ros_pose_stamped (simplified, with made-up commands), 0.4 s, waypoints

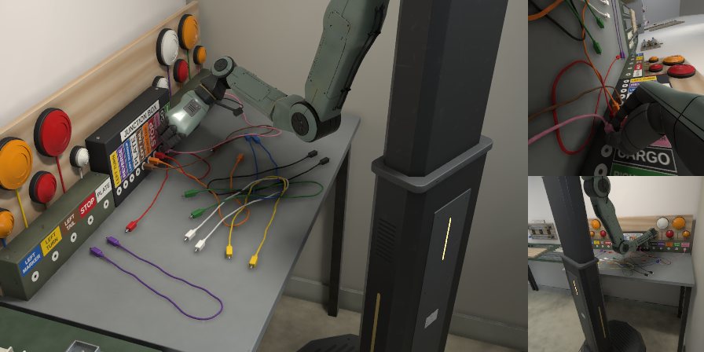R 604 169 55, 55 34 -76, -47 88 6, 4, tips 21 39 148, 22 70 150, 8 54 76, -13 52 68. Base. Camera -670 941 880, 63 -56 -54, -67 -74 -1
pose: {position: {x: 0.6044, y: 0.1693, z: 0.0554}, orientation: {x: -0.218, y: 0.913, z: 0.110, w: 0.326}}
gripper: {position: 0.0038}
thumb: {thumb_x: 0.0214, thumb_y: 0.0394, thumb_z: 0.1481}
index: {index_x: 0.0216, index_y: 0.0704, index_z: 0.1505}
middle: {middle_x: 0.0082, middle_y: 0.0542, middle_z: 0.0757}
ring: {ring_x: -0.0135, ring_y: 0.0516, ring_z: 0.0675}
base: {forward: 0.0000, left: 0.0000, turn_left: 0.000}

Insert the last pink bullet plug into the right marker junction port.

pose: {position: {x: 0.5955, y: 0.1651, z: 0.0704}, orientation: {x: -0.217, y: 0.913, z: 0.110, w: 0.326}}
gripper: {position: 0.0080}
thumb: {thumb_x: 0.0209, thumb_y: 0.0359, thumb_z: 0.1482}
index: {index_x: 0.0208, index_y: 0.0759, index_z: 0.1497}
middle: {middle_x: 0.0082, middle_y: 0.0532, middle_z: 0.0816}
ring: {ring_x: -0.0135, ring_y: 0.0496, ring_z: 0.0725}
base: {forward: -0.0002, left: 0.0000, turn_left: 0.000}
